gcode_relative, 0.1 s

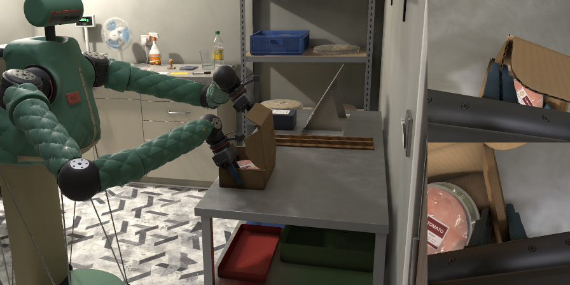R 825 -117 32, 50 1 -87, 3 -100 0, 24. L 854 96 185, 63 8 -77, 13 -99 0, 2. Base. Camera 1244 -1705 666, -29 91 -29, 95 29 -4

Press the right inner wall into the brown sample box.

T1 G91 G1 X0.2 Y-2.7 Z0.6 A0.0 B0.0 C0.0 S14.2
T2 G91 G1 X0.0 Y-0.3 Z-0.4 A0.2 B0.2 C0.2 S0.1
